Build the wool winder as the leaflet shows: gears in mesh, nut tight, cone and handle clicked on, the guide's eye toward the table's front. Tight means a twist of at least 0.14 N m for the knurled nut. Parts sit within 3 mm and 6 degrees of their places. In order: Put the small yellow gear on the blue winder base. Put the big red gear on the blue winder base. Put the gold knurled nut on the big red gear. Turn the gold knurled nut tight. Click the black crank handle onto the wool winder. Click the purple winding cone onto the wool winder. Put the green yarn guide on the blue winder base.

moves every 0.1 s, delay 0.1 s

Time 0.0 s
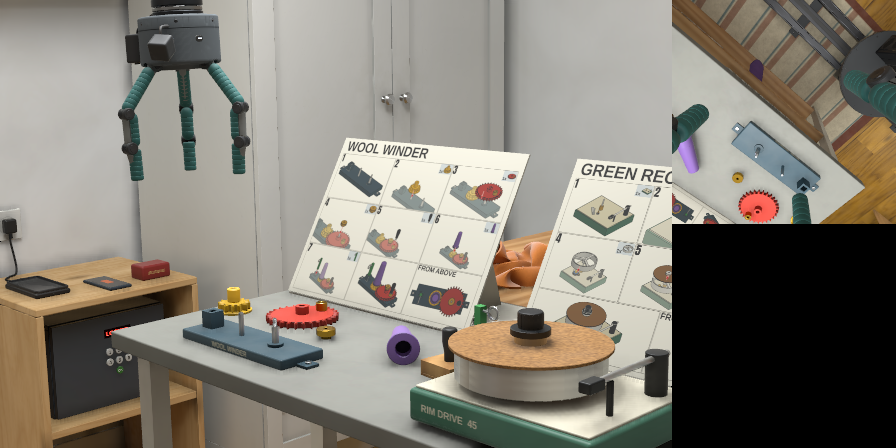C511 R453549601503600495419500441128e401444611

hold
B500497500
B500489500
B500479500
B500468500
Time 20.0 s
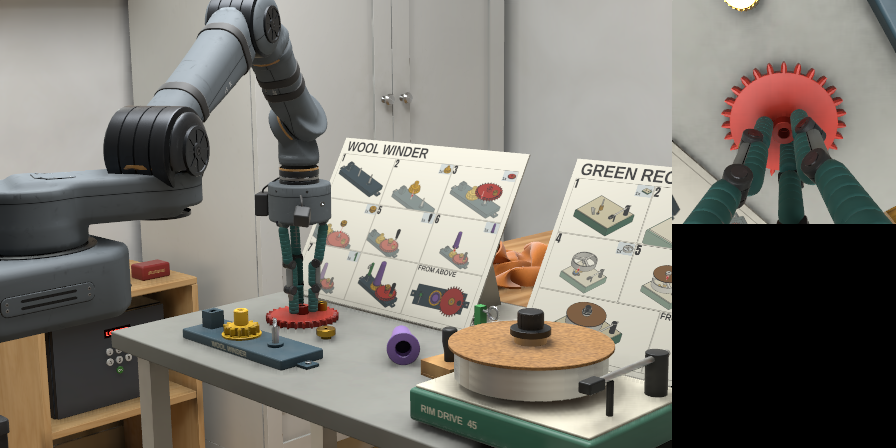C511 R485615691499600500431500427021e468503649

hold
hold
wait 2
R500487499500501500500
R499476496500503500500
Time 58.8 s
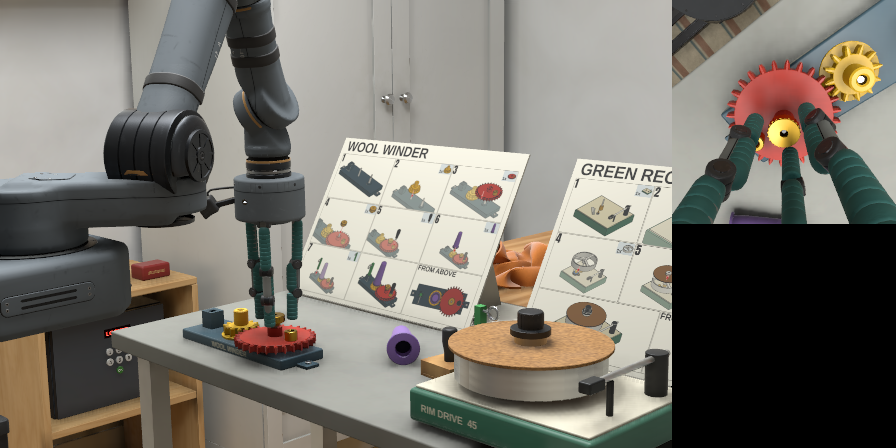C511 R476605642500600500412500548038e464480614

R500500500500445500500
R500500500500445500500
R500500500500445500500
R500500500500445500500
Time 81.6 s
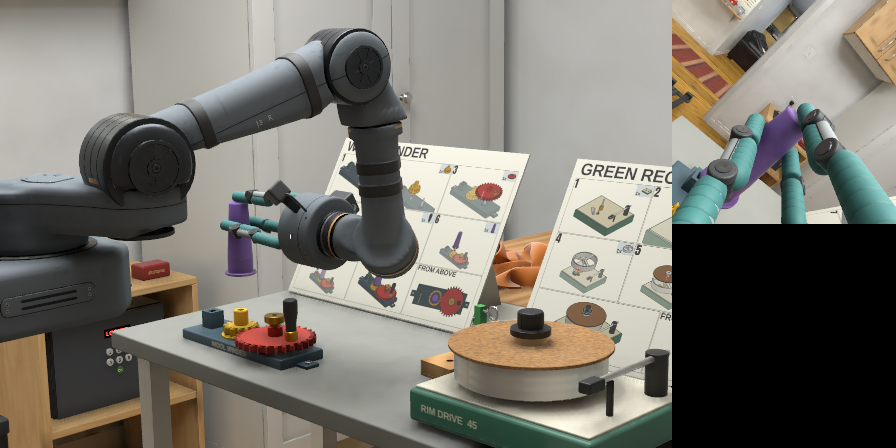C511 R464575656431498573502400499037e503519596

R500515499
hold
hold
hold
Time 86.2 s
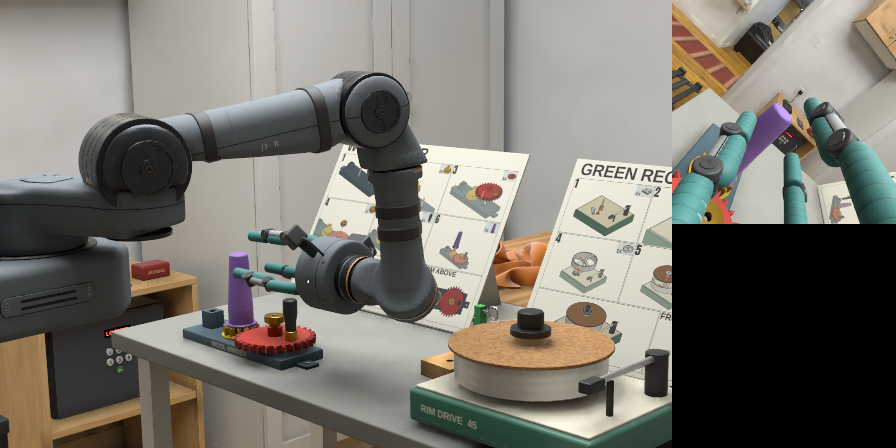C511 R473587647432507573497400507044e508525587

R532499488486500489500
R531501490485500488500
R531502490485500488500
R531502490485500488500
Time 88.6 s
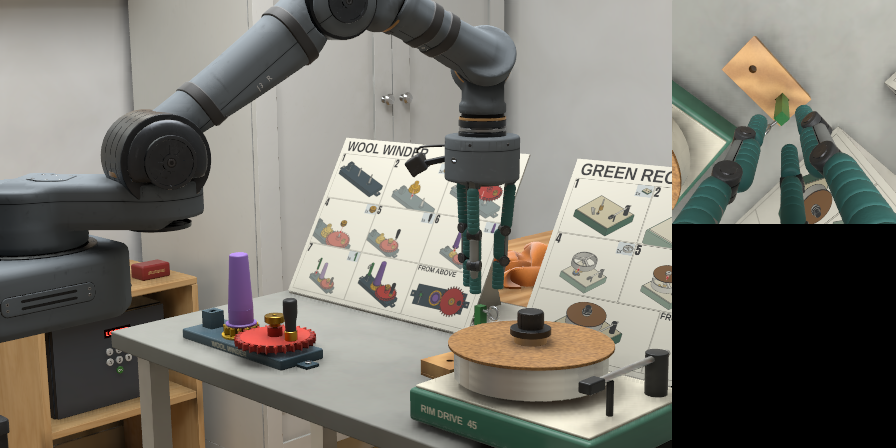C511 R548591623499600500442500581032e499497598

hold
hold
hold
R500508498499500499500
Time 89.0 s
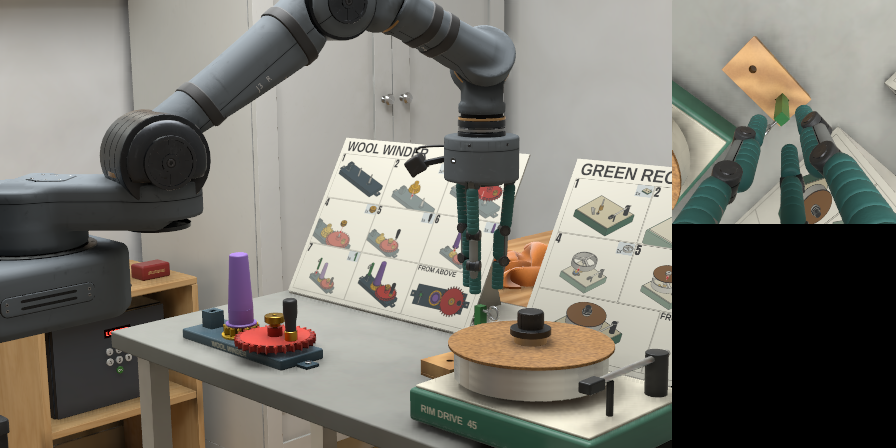C511 R548591623499600500442500581032e499497598

R501517497
R501523497
R500525499
R500520500
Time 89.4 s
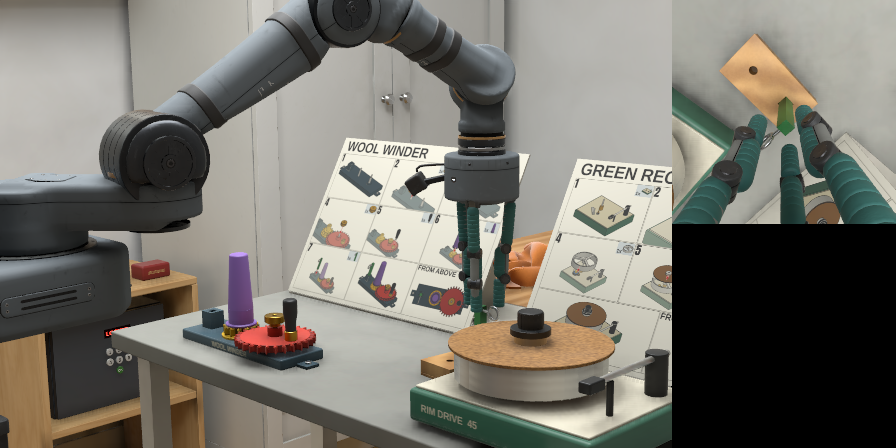C511 R548598622500600499442501581032e500499598

R499513500
R500506500
hold
hold
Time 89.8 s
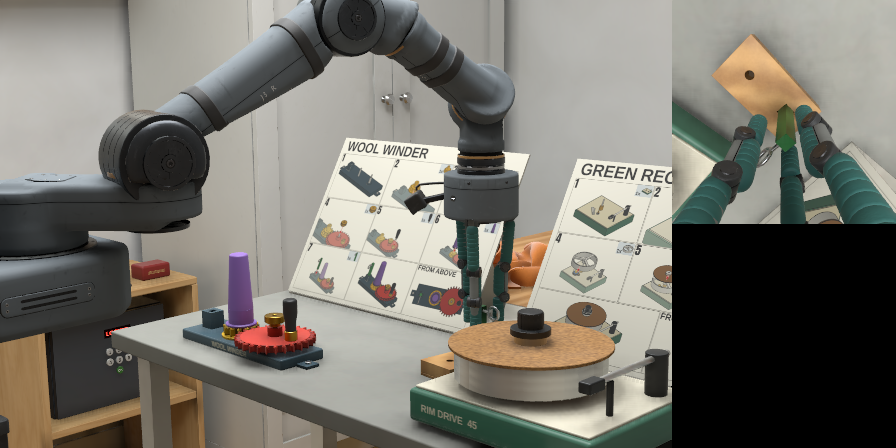C511 R548603622500600499442501581032e502502599

R500499500501500500476
hold
R500500499500500500500
hold
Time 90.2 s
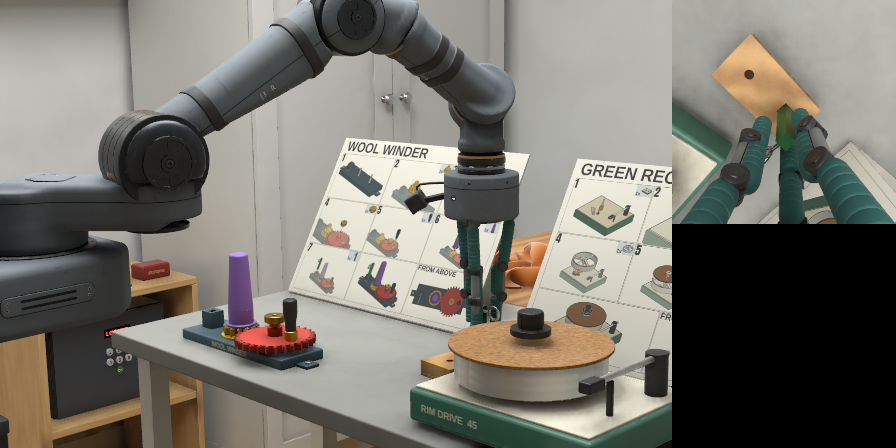C511 R548603622500600500441500581015e501502598

hold
hold
hold
hold
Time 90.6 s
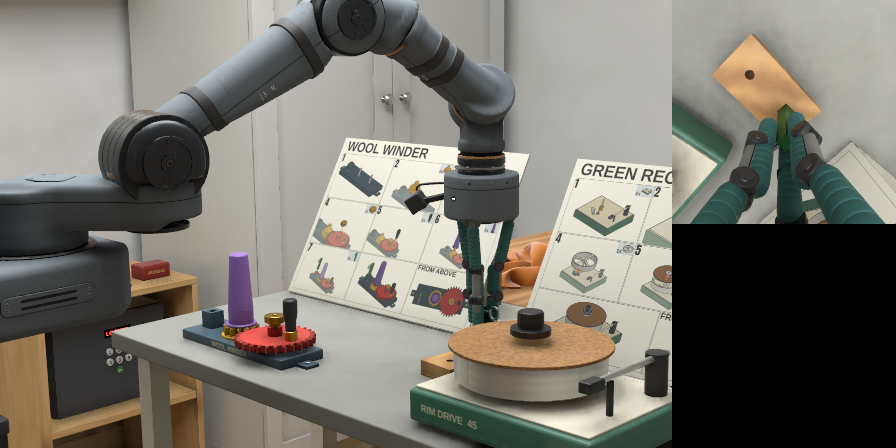C511 R548603622500600500441500581013e501502598

hold
hold
R500490500
R500479501
R497473502500501500500
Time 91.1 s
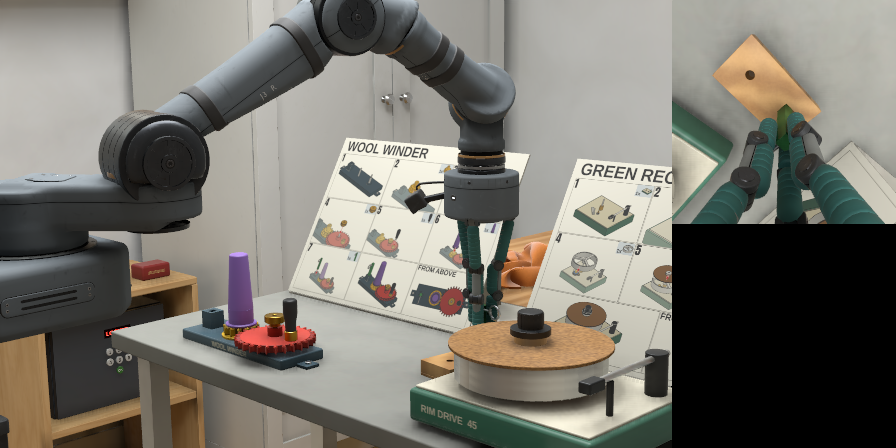C511 R548600622500600500441500581013e500499598

R491474505500504500500
R478477511500509500500
R464481518499514501500
R457484521499518501500
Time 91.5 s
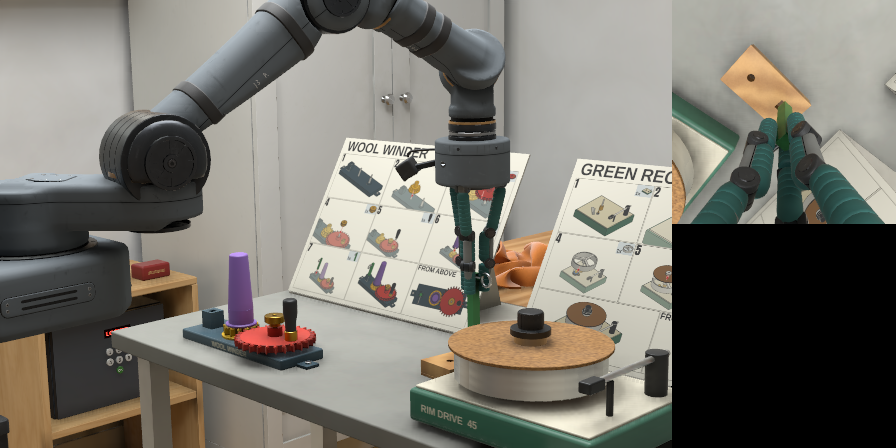C511 R544591624501600500447500585013e495493598

R456486523500519501500
R455486523500519501500
R455486522500519501500e473486504
R455486522500519501500
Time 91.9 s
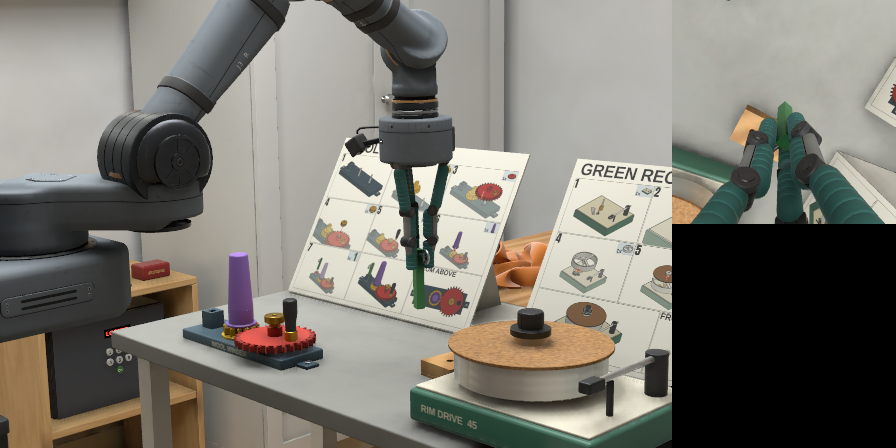C511 R525584633501600500472500596013e483484601

R455486522500519501500
R455486523500519501500
R455486523500519501500
R455486522500520501500
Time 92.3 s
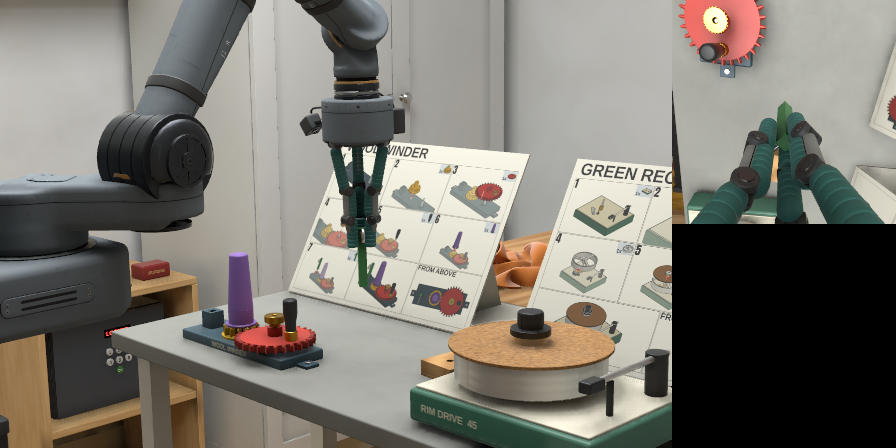C511 R506578642501600500500500600013e471478602

R455486522500520501500
R456486523500519501500
R456486523499519501500
R456486523499519501500
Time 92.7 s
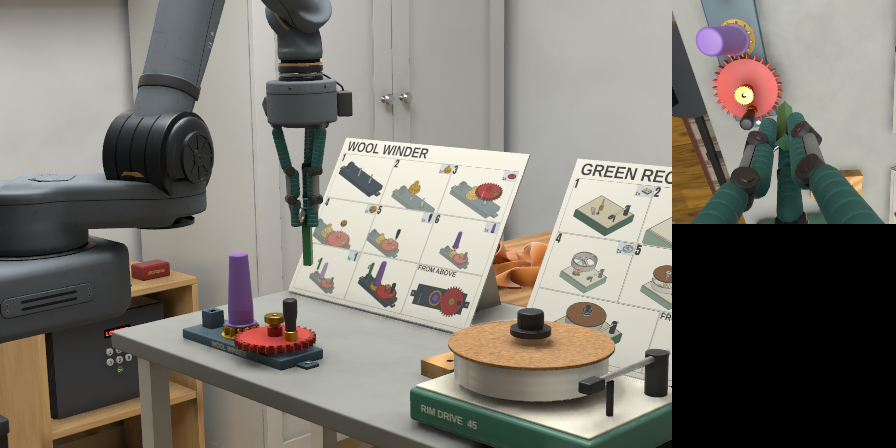C511 R484571653501600500533500595013e458473605

R456487523500519500500
R455492522500519500500
R456499521500519501500
R460514520500518501500
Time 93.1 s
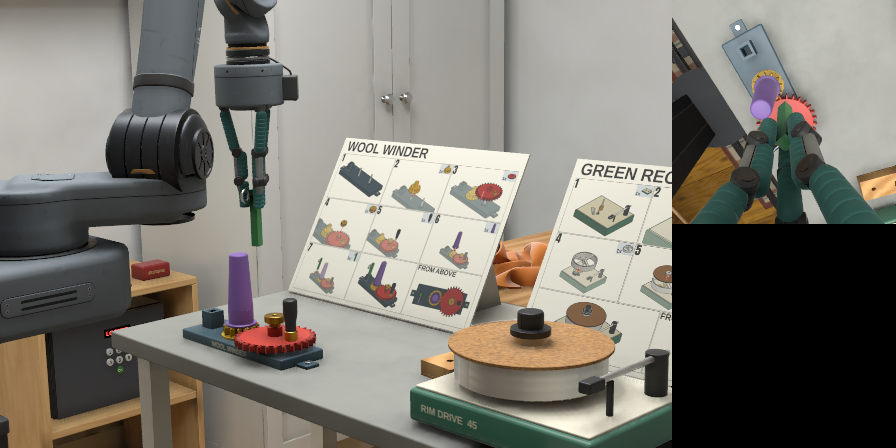C511 R464567662501600499558500582013e451472610

R465530518500515500500
R475543513501511500500e495512524
R486547507501506501500
R495540502502503501500
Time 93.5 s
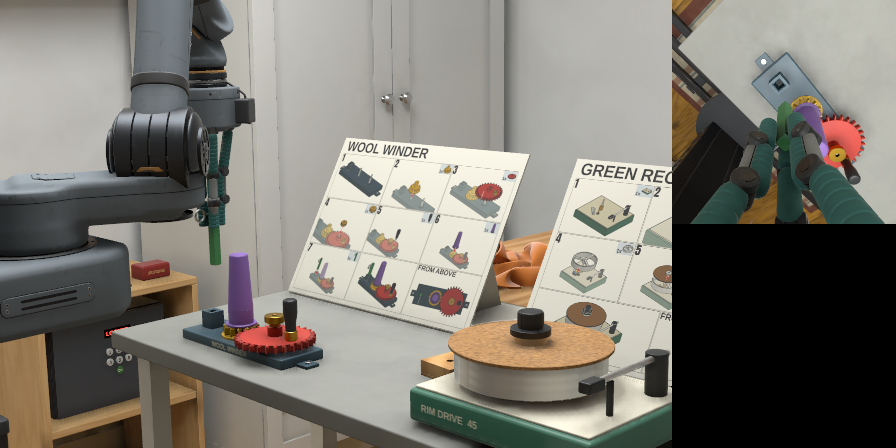C511 R451581669501600498573500569013e448477621

R499529501
R500516500
R501505499500500500500
hold
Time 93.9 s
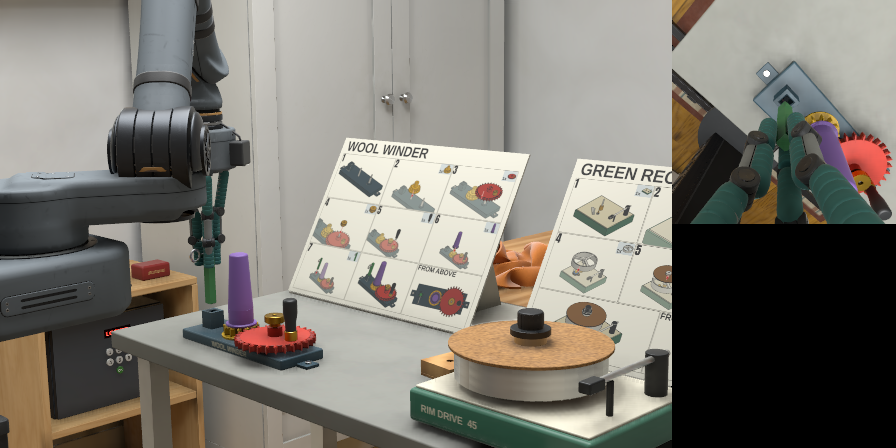C511 R450591669500600500574500567013e448479625

hold
R501501502501503500500
R501503503502506500500
R501504501
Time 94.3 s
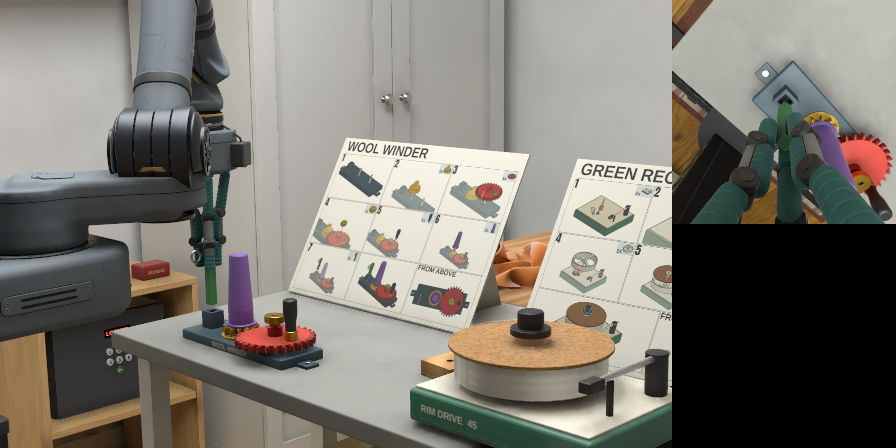C511 R450591670500600500575500566013e448479624

R500504500501501500500
R500505500
R500506501
R500507500
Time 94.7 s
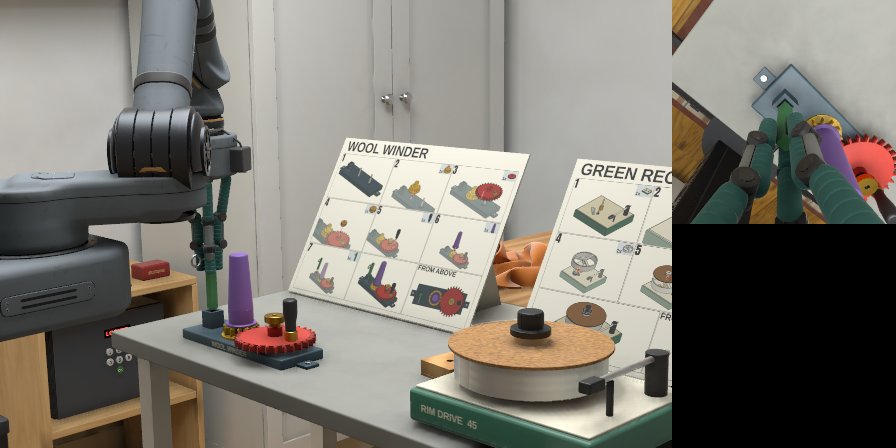C511 R450594670500600502577499563013e448480625

R500507500
hold
hold
hold
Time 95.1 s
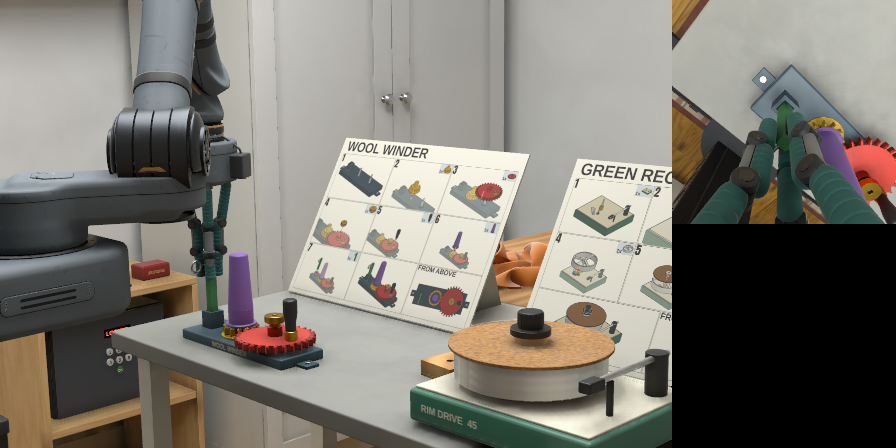C511 R450596670500600502577499563013e448481626

hold
hold
R500504500
R500508500
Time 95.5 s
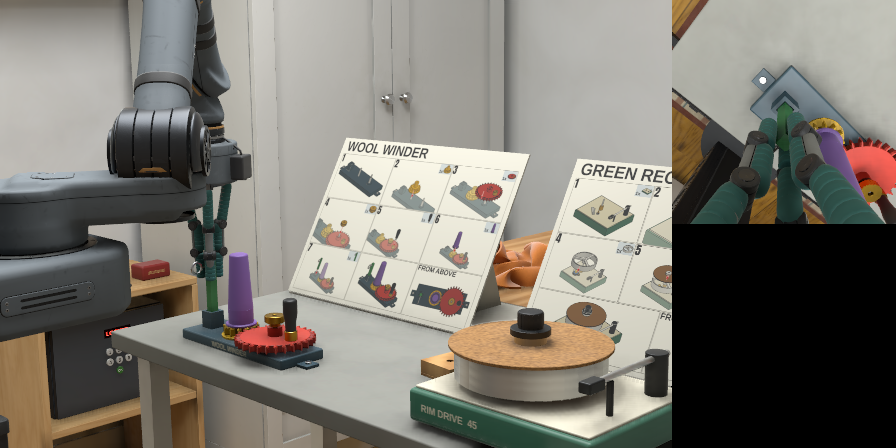C511 R450596670500600502577499563013e448481627

R500509500
R501508500
R501507500
R500505500
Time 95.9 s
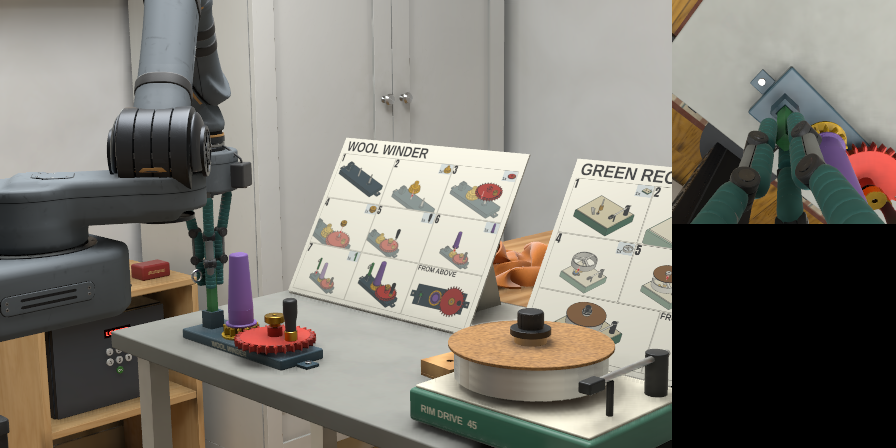C511 R450599670500600501577499563013e448483628

R500503501
hold
hold
R500500500500500500517
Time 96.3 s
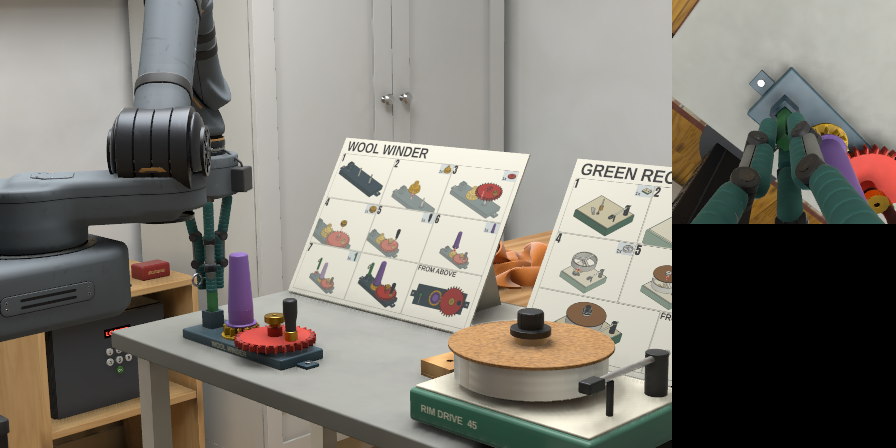C511 R450600670500600501577499563013e448483629

R500499500
hold
R500499500
hold
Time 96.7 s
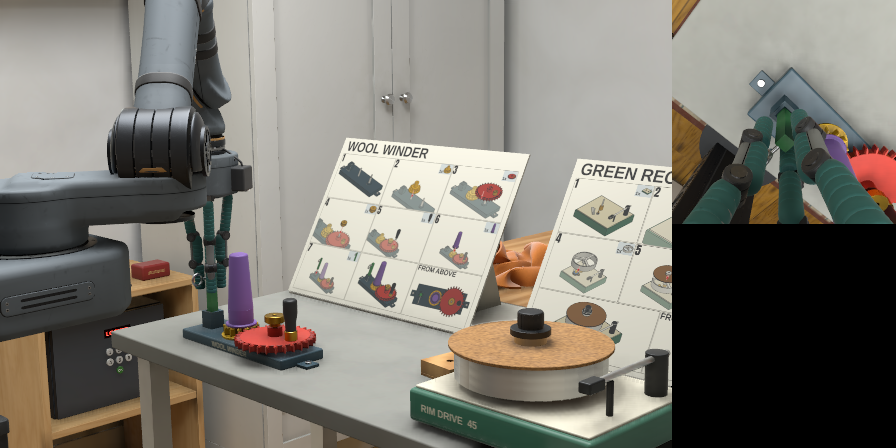C511 R450600670500600501577499563025e448483629

hold
hold
hold
R500489500
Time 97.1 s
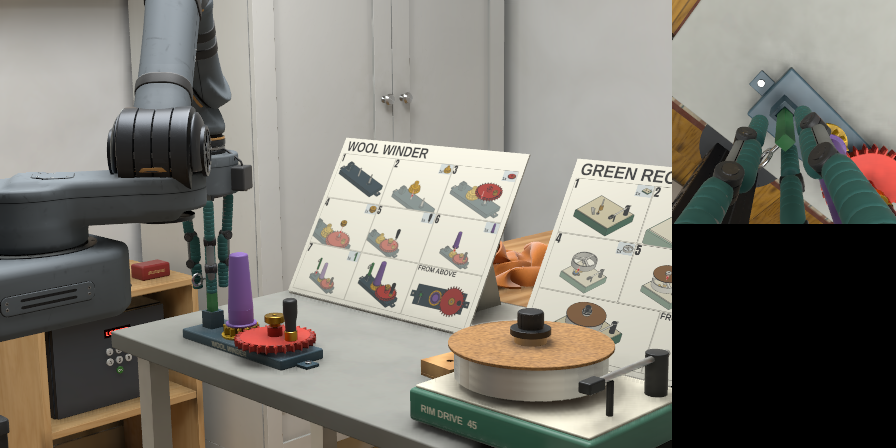C511 R450600670500600501577499563030e448483629

R500477500501500501540
R499469499504500503540
R499468498506500507540
R498474497508500511540
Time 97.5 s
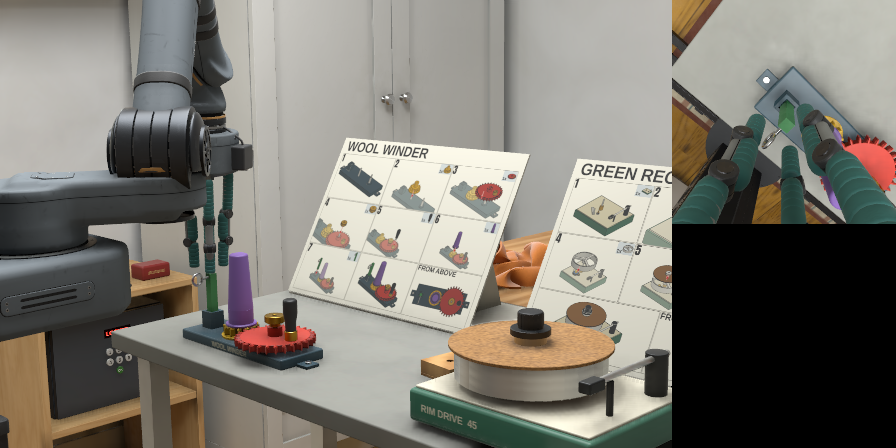C511 R450590670497600505577499563039e449479623

R498482497511500513540
R498486497512500514540
R498486497512500514540
R498485498512500514500
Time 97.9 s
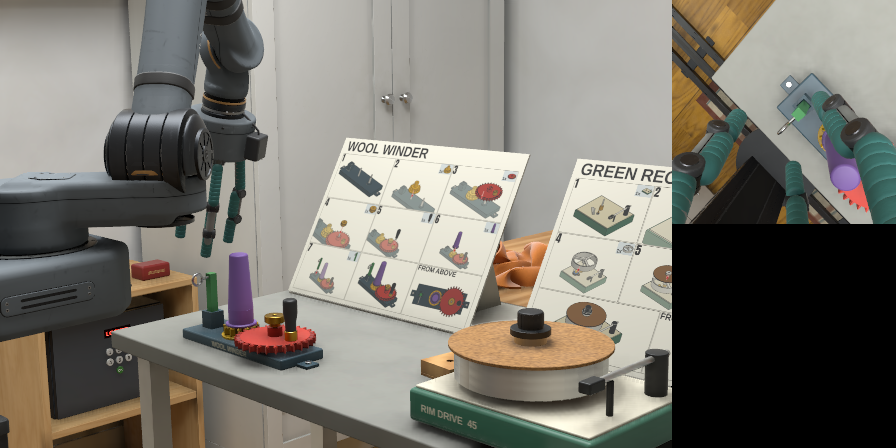C511 R449582668479596520577504563074e454475609

R498485498513500515500
R498485497513500515500
R499484497513500514500
R499484497513500514500
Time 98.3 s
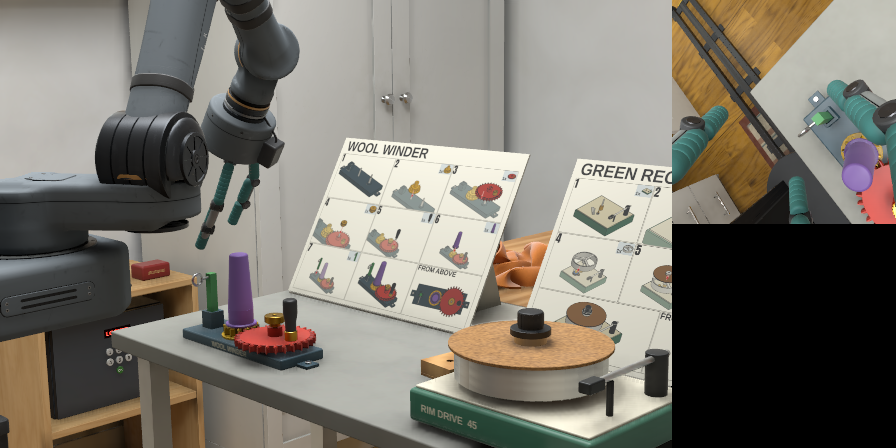C511 R448574667458582539576508565100e460475597

R498485497512500514500
R499488498509500511500
R500491499506500507500
R500495500504500504500
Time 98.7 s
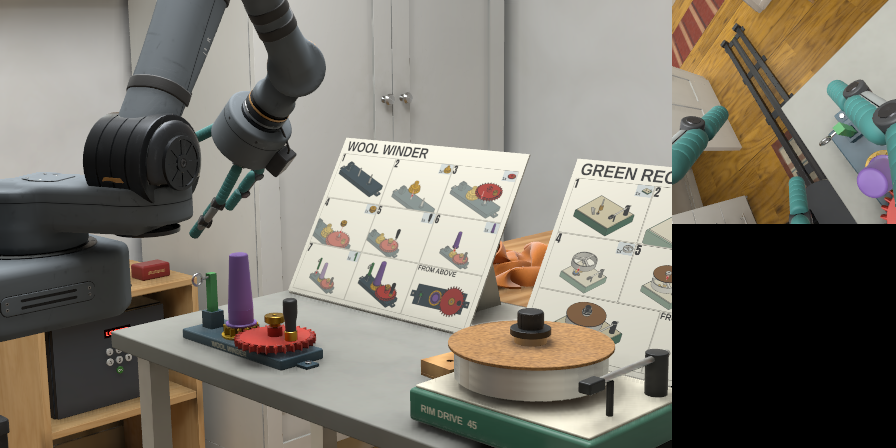C511 R448569666447569548574511566100e464477594

hold
hold
hold
hold
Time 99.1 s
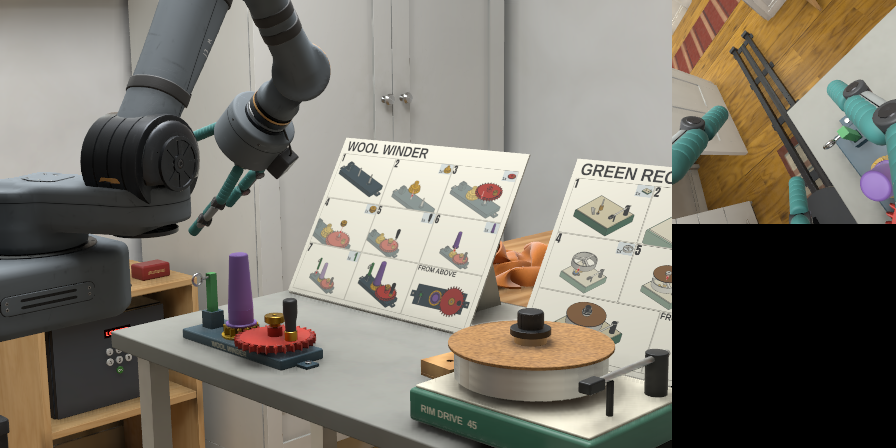C511 R448568666445567550574511566100e465478594

hold
hold
hold
hold
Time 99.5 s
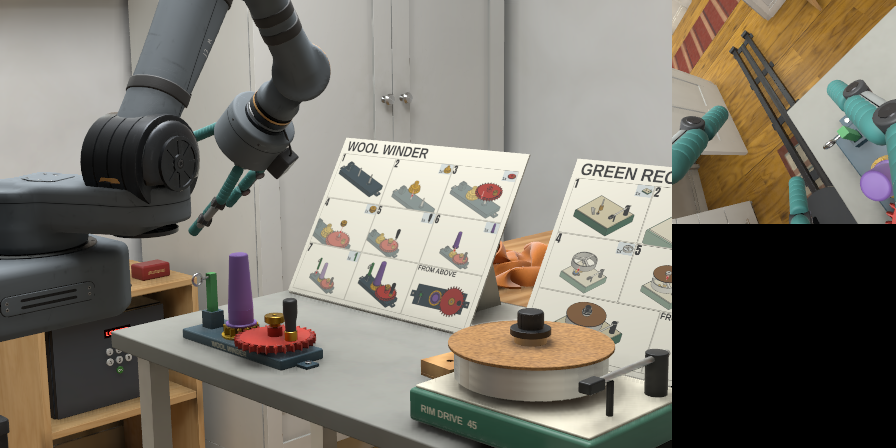C511 R448568666445567550574511566100e465478594

hold
hold
hold
hold
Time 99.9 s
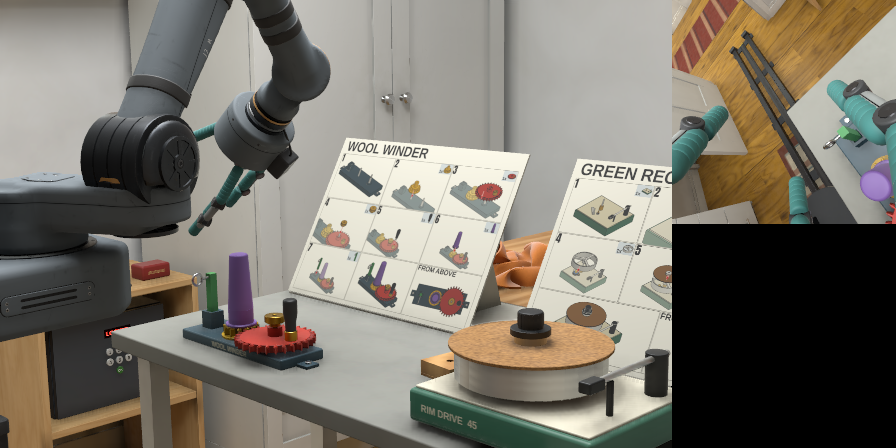C511 R448568666445567550574511566100e465478594

done
